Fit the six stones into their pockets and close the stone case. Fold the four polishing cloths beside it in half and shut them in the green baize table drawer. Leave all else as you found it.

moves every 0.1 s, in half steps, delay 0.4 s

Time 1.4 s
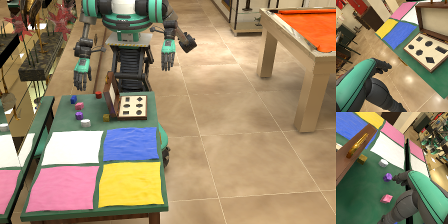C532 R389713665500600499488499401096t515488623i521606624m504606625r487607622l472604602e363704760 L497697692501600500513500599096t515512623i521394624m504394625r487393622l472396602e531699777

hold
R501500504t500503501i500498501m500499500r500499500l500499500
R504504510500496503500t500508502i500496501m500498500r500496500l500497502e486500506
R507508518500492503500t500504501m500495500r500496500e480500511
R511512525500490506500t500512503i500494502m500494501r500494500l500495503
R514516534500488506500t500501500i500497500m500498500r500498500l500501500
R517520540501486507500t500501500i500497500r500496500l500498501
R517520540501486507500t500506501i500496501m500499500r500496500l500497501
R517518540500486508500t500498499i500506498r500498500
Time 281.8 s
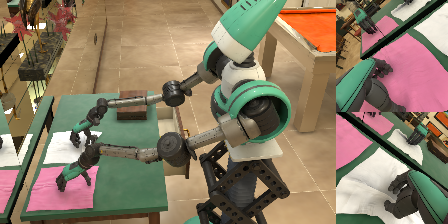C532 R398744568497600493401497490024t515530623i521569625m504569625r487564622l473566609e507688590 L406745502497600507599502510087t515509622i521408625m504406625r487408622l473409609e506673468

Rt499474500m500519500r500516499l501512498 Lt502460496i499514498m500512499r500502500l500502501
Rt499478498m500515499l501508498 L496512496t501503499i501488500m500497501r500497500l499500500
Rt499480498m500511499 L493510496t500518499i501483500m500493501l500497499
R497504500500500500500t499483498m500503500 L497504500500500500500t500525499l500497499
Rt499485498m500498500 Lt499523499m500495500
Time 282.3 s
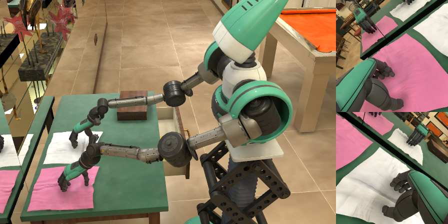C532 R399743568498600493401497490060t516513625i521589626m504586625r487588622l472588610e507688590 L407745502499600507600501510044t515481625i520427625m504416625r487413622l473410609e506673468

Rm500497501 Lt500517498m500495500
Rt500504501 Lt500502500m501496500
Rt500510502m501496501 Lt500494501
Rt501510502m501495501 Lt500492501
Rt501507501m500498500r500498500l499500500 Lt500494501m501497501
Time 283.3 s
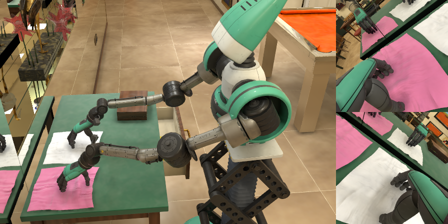C532 R399744568498600493401497490074t515502624i521589626m504593625r487589622l473589609e507688590 L406745502498600507599501510074t515499624i521410625m504409625r487410622l472408608e506673468

R499506499t499499500r500486500l499488499 L500510500t500498501
R500508500t499496501i500497500m500491500r500488500l499490499 L500508500t500497501m500497501
R500510500t499495501m500493500r500492500l500493500
Rt500495501i500502501m500495500r500497500l500498500 L500508500t500496500i500502500m500500501r500504500l500504501
Rt500489502i500508501m500501501r500506501l500507501 Lt500489500i500506500m500503500r500506500l500506501
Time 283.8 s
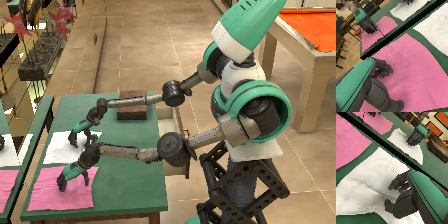C532 R398744568497600493401497490030t516531622i521571625m504581625r487579622l473579610e506688590 L406745502498600507599501510072t515497624i521410625m504410625r487410622l472408608e506673468

Rt500482502i500515501m500507501r500513501l500514501 Lt501481499i500510500m500505499
Rt499479501i500516500m500510500r500513500l501515500 Lt501479499i500510500m500506499r500504500l500503500
Rt499477501m500511500r500512499 Lt501484499i500506500m500506500r500504500l500503500
Rt499478500m500508500r500508499l500505499 L497506497t501489499i500503500m500505500r500506500l500506500
Rt499479499m500502500 Lt501493499i500502500m500505500r500507500l500507500
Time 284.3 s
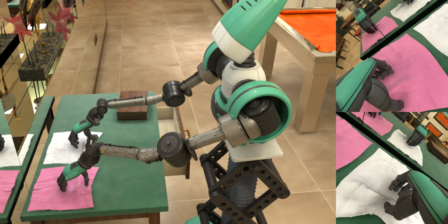C532 R398744568497600493401496490036t516526623i521575626m504578625r487573622l472576610e506688589 L406745502498600507599501510068t515495624i521414625m504410625r487414622l473413609e506673468

Rt499480498m500499500 Lm500505500r500506500l500506500
Rt499482498 L501508499t500498500r500505500l500504500
Rt499485498 L501508499t500499500m500504500
Rt500501500i500498500m500496500r500498500l500499500 Lr500501500
Rt501507501 Lt500504500i500496500m500501500r500495500l500495501
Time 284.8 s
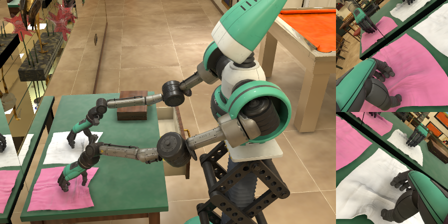C532 R398743568498600493401497490065t515509624i521588625m504590625r487589622l472589609e506687589 L406745503499600507600501510049t515483624i521423625m504417625r487422622l473421609e506673468

Rt501509501m500499500 Lt500508500i500492500m500497500r500490500l500491500
Rt500508501i500498500r500498500l499501499 Lt500510501i500491500m500496501r500489500l500490500
Rt501522501i500491500m500494500r500496500l499500499 Lt500510501m500495501
Rt502536498i500484499m500489500l499501499 Lt500511501m500495501l500496499
Rt502543495i500481498m500487499r500497500l499501498 Lt500511500m500495500
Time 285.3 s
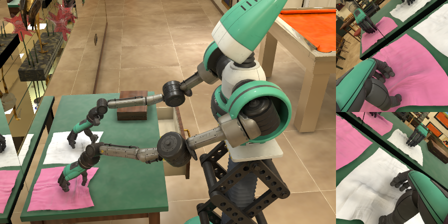C532 R398744568497600493401497490076t515498624i521586625m504591625r487587622l473585610e506688589 L406745503498600507600501510050t515484624i521419625m504418625r487421622l472419610e506673469

Rt502537494m500489499r500495500l499499498 Lt500510500m500496500r500499500l500499500
R497510500t501522495i500490498m500488499r500490500l500492498 Lt500509499m500497500
R500506500t500501500i500495500m500489500r500486500l500487499
Rt499494502i500498500m500492500l500491500 Lt500501500i500501500m500499500r500503500l500504500
Rt499486504i500508502m500499501r500501500l499501501 Lt500490500i500505500m500502500r500506500l500506500
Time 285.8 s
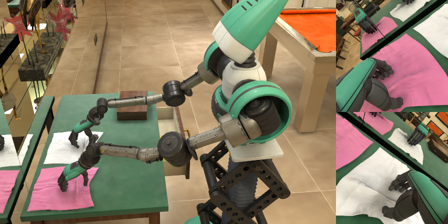C532 R399744568498600493401497490024t516534622i521566624m504580624r487582622l473582610e506688589 L406745503498600507600501510062t515491625i521414625m504413625r487414622l472411609e506673469

Rt499478503i500518502m500507501r500512500l500510501 Lt501482499i500509500m500504500
Rt499477502i500520501m500509500r500515500l501512500 Lt501478498i500511500m500506500l500502500
Rt499479501m500509500 Lt501483499m500507500r500503500l500503500
Rt499480500m500507500l500506499 Lt500491499m500508500r500506500l500506500
Rt499482500m500502500 Lt500498500i500503500m500509500r500508500l500508500
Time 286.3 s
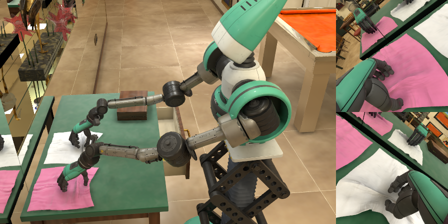C532 R398744568497600493401496490027t516529623i521567624m504576625r487572622l472574610e506688589 L406745503499600507600501510061t515491624i521417625m504413625r487418622l472416609e506673469

Rt499483500 Lt500501500i500501500r500507500l500507500
Rt499486500m500499500 Lt500502500r500505500
Rt499488500 Ll500503500
R503510500t500496500i500499500m500500501r500497500l500497500 Lt500503501m500505500l500501500
Rt500508500i500495500m500498500r500494500l500495500 Lt499506501i500496500m500502500r500496500l500496500
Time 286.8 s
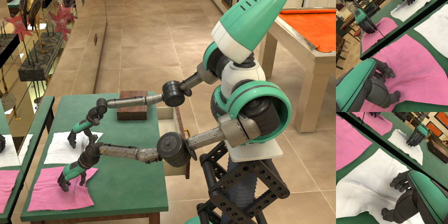C532 R398744568498600493401497490060t515510624i521584625m504585625r487585622l473586609e506688589 L406745503498600507600501510037t516475624i521427625m504419625r487427622l472425609e506673468

R504510501t500501500i500499500r500499500l500499500 Lt499511501i500492500m500499500r500490500l500490500
Rt500503500i500499500m500499500r500499500 Lt499512501i500492500m500498500r500489500l500489500
Rt501516499i500492500m500495500r500496500l500496500 Lt500513501m500498500
Rt501527496i500486499m500492499 Lt500513500
Rt501525497r500496500l500495500 Lt500514500
Rt501516498m500492499r500494500l500494500 Lt500513500
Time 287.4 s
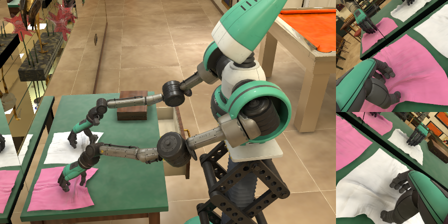C532 R398744568498600493401497490060t515508624i521581625m504584625r487581622l473583609e506688589 L406745503498600507600502510042t515478624i521423625m504419625r487425622l472423610e506673469

Rt500501500i500497500m500492500r500492500l500492500 L501510499t500511500
Rt499496502r500492500l500492500 Lt500510500m500498501
Rt499495502i500500501 L504508499t500510500
R503510500t499495501m500494500r500496500l500497500
Ri500502501r500499500l500499500 Lt500498500i500501500m500500501r500504500l500504500
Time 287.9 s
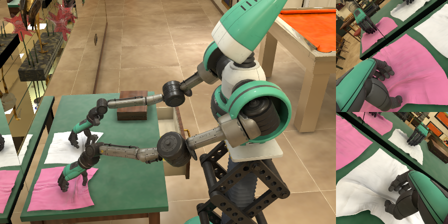C532 R398744568498600493401497490027t516531622i521568624m504579624r487576622l473577609e506688589 L406745503498600507600501510054t515487624i521418625m504418625r487418622l472416610e506673469

Rt500491501i500505500m500499500r500505500l500505500 Lt500486500i500506500m500503500r500506500l500506500
R504510501t500488501i500510500m500503500r500511500l500510500 Lt501475497i499511499m500506499
Rt500487501i500511500m500505500r500511500l500511500 Lt502469495i499513498m500508499
Rt499486501r500509500l500508500 Lt502477496m500509499r500504500l500503500
Rt499485501m500504501l500505500 Lt500493499i500504500m500508500r500507500l500506500
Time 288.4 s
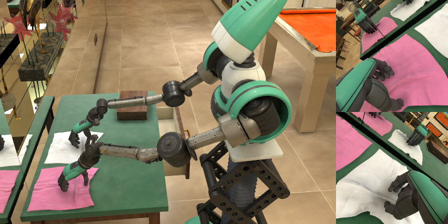C532 R398744568497600493401496490029t515528623i521568625m504576625r487567622l473569609e506688589 L406745503498600507600501510059t515492624i521418625m504418625r487418622l472417610e506673468

Rt499484501m500504501r500502500 Lt499504502m500508500r500508500l500508500
Rt499483501 Lt499507503i501499501r500506500
Rt499484501m500504501 L504510499t499507502r500504500l501504500
Rt499485501 Lm500507500r500503500l501503500
Rt500498501i500499500m501500500r500496500l500496500 Lt500504501m500506500r500501500l500502500
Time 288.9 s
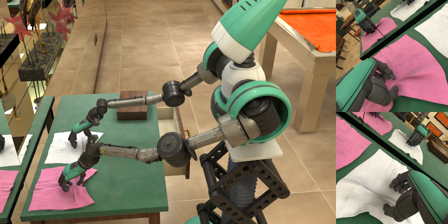C532 R398744568497600493401497490043t516522623i521580625m504579625r487580622l472582609e506688589 L406745503498600507600501510021t517464621i520433624m504422625r487427622l472424610e506673468

Rt500508500i500497500m500497500r500494500l500494500 Lt500507501i500496501m500502500r500496500l500496500
Rt501516498i500493500m500495499 L504510499t500511501i500492501m500499500r500490500l500490500
Rt501522496i500490499m500494499 Lt500512501i500491501m500497500r500489500l500488500
R500510503t501517497i500493499m500495499r500498500l500498500 Lt499513501i500494500
Rt500512499m500496500r500496500l500496500 Lt499512501r500496499
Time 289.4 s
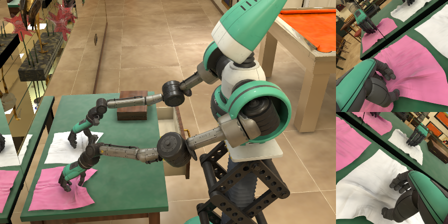C532 R398743568498600493401497490050t515515625i521579625m504581625r487577622l472579609e506687589 L406745503497600507600502510030t515472624i521431625m504424625r487433622l472431610e506673468

Rt500499500m500495500r500495500l500494500 Lt499513501
Rt499496502i500500501r500495500l500495500 L504508499t499514501m500497501
R503508500t499496501m500497501r500496500l500496500 Lt499515501
Rt499496501i500501501 Lt499514501
Rt499495501r500499500l500499500 Lt500505500i500502500m500501500r500502500l500502500
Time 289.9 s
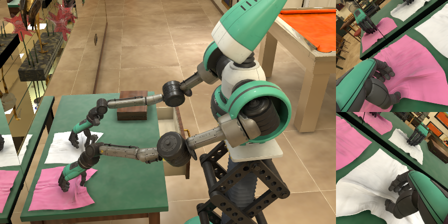C532 R398744568498600493401497490026t516532622i521570624m504575624r487572622l472574609e506688589 L406745503498600507600501510040t515478624i521422626m504423625r487422622l472419610e506673469

Rt500493501i500503500m500499500r500503500l500503500 Lt500498500m500501500r500504500l500503500
Rt500490501i500505500m500501500r500507500l500508500 Lt501491499i500505500m500502500r500506500l500506500
R504510501t500488501m500502500r500508500l500509500 Lt501485498i500507499m500504499
Rt499488501r500506500 Lm500505499r500503500l500504500
Rt499487501m500502501 Lt500492499m500506499r500504500l500504500
Rt499486502 Lt500499500m500506500r500504500l500504500
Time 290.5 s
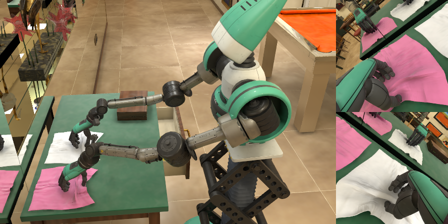C532 R398744568497600493401496490030t515528623i521572625m504574625r487569622l472571609e506688589 L406745503498600507600501510046t515484624i521424626m504422625r487424621l472422610e506673469

Rt499485502m500503501 Lt500503501r500504500
Rt499488502i500499500m500501501r500498500l500498500 Li500499500r500502500
Rt499489501 Lt500505501i500498501m500504500r500498500l500498500
Rt500496500r500495500l500496500 L504510499t499506501m500504500r500496500l500497500
Rt500507499i500495499m500498499r500494500l500494500 Lr500496500l500496500
